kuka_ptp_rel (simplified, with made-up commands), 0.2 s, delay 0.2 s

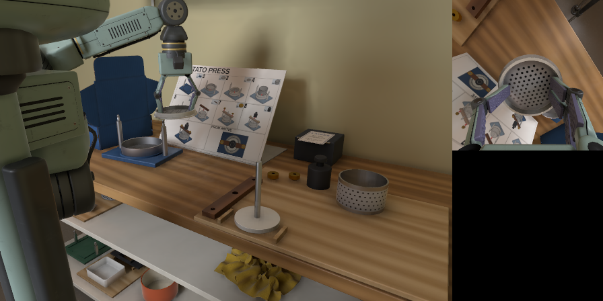R joints -62 111 67 97 64 109 96, 676 66 174, 0 -1 -100, -65 76 0, 81. Torso joints 576. Base. Camera -60 -438 356, 85 41 -33, 43 -90 0

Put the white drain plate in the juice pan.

PTP_REL {A1 -0.79, A2 0.05, A3 0.50, A4 -6.27, A5 2.31, A6 2.25, A7 6.82}
GRIP(81.0)
